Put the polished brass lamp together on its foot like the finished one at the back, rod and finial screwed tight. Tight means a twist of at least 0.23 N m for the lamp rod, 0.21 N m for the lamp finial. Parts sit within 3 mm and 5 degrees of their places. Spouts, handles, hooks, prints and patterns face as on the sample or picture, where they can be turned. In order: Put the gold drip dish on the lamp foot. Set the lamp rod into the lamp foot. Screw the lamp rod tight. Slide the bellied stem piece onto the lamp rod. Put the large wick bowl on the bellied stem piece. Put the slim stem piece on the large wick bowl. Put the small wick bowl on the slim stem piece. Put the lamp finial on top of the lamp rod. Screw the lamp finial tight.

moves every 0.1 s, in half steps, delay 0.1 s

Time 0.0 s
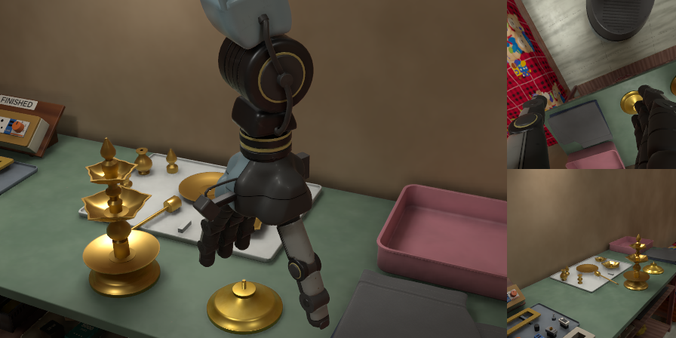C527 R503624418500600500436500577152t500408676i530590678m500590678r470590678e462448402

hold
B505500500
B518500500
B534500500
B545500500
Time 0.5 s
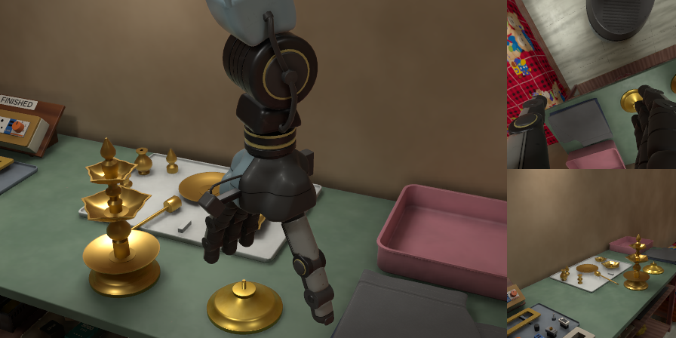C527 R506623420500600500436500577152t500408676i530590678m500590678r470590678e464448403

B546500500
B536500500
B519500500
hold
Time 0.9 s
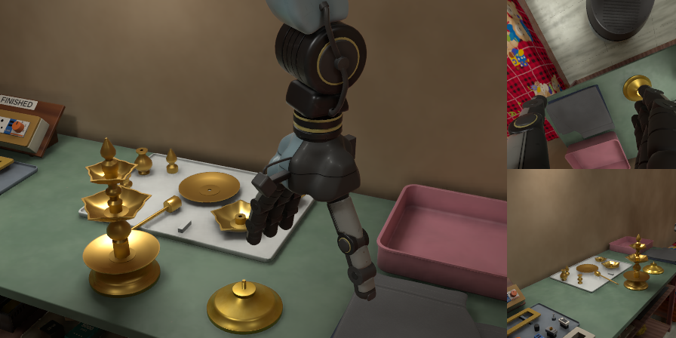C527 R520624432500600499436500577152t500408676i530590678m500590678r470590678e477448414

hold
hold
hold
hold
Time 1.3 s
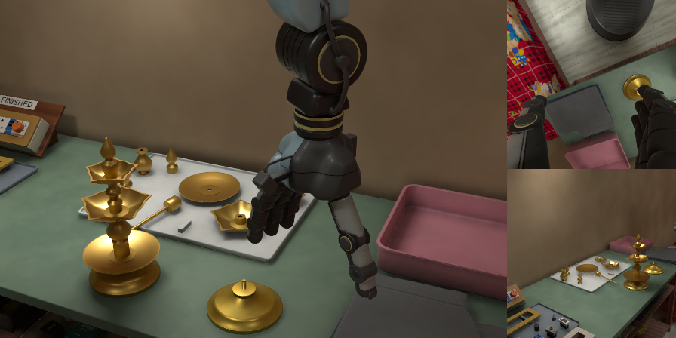C527 R519624431500600500436500577152t500408676i530590678m500590678r470590678e478448415

hold
R494496518500498500500
R488494539500494500500
R480490564500492500500
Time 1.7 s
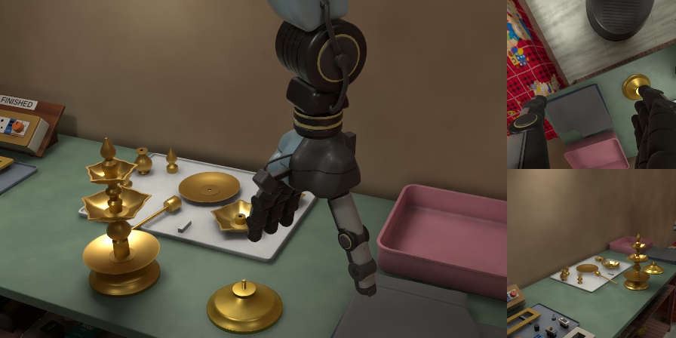C527 R518623435500600500435500576152t500408676i530590678m500590678r470590678e478447417

R474486580500492500500
R471484596500490500500
R468484605500490500500
R465484609500490500500
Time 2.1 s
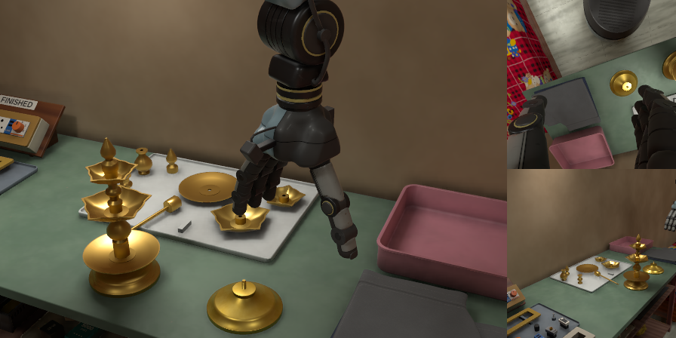C527 R513621450500600500430500572152t500408676i530590678m500590678r470590678e474446425

R465482609500490500500
R465482609500490500500
R465482609502490500500e468498559
R465484609502490502500e469500555
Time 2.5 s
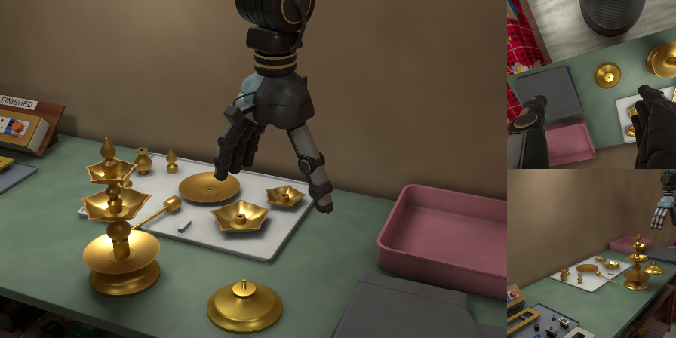C527 R505617475500600499425500566152t500408676i530590678m500590678r470590678e466445441

R466484607502490502500e471502553
R466482607500490500500e471504551
R465482609500490500500e471506549
R465484609500490500500e473510548
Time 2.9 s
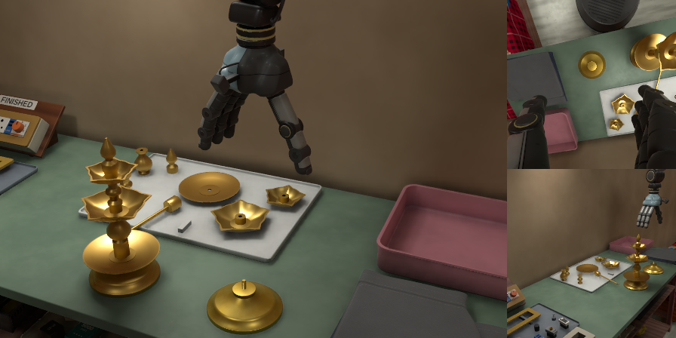C527 R499614495500600500421500561152t500408676i530590678m500590678r470590678e461445450

R468484607502490500500e473512548
R468482607502490500500
R466482607502490500500
R465482609500490500500
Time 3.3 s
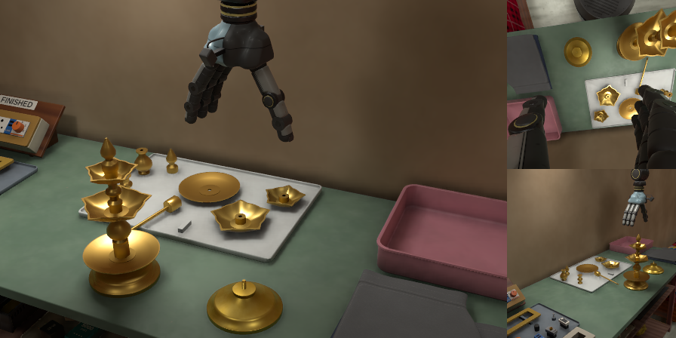C527 R492610517499600500417500556152t500408676i530590678m500590678r470590678e455447460

R465482609500490500500
R467482609502490500500
R468482607502490500500
R466484605502490500500
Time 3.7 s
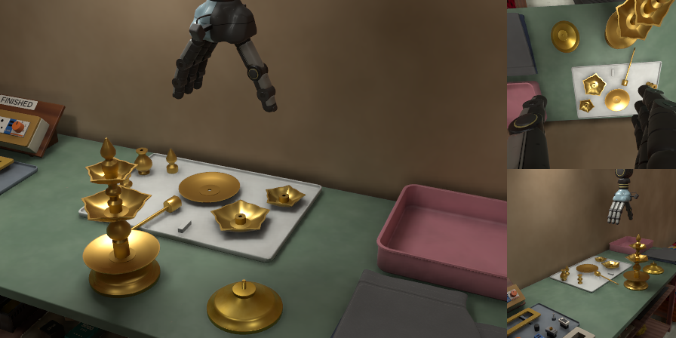C527 R485607539499600500413500550152t500408676i530590678m500590678r470590678e450451469

R466484607502490500500
R466484607500490500500
R468482607500490500500
R465482609502490500500e475542552
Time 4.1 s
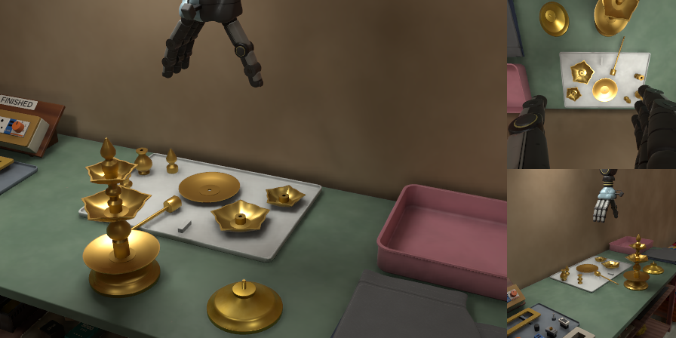C527 R478603561499600499410499543152t500408676i530590678m500590678r470590678e446458479

R466482607502490500500
R469486597502490500500
R474488586502490500500
R482490565502492500500
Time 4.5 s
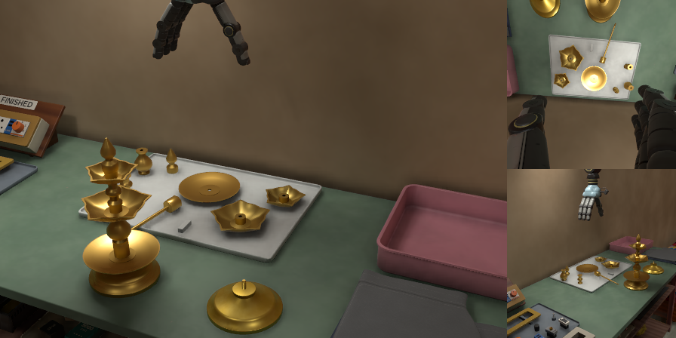C527 R471600583499600500407499537152t500408676i530590678m500590678r470590678e441467489

R488492545502494500500
R492496523
hold
hold
